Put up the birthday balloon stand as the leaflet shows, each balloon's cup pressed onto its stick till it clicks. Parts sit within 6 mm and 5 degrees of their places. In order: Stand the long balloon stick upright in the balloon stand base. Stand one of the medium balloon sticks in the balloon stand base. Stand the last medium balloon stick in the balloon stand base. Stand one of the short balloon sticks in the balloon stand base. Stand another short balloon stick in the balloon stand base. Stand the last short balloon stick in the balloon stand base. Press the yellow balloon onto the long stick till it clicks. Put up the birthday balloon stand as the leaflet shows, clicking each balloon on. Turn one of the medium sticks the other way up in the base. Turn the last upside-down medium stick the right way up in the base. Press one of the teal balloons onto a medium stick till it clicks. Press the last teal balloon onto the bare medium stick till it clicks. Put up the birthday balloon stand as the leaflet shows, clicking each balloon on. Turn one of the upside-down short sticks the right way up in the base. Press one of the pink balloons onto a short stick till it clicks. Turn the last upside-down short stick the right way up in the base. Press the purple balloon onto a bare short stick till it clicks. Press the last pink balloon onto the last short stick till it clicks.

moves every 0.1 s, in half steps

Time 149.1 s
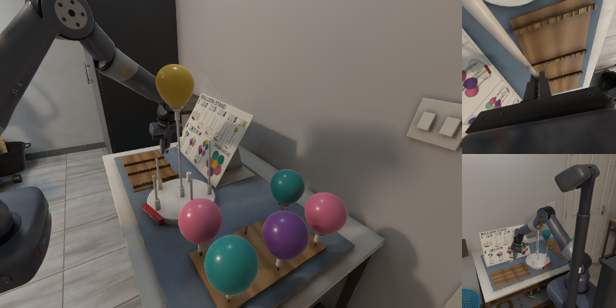C526 R439598449484598515417495444006e409489386

R562474450446498463500
R560474450446500463500
R558472450446500461500
R556472451446502463500
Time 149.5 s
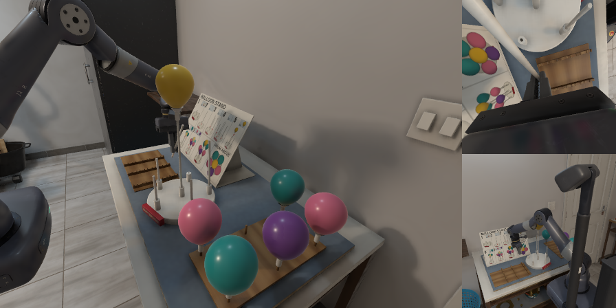C526 R452592439510597476416496446006e407491391

R552472453448502463500
R547478456455502466500
R540484462462500471500
R534488465467500476500
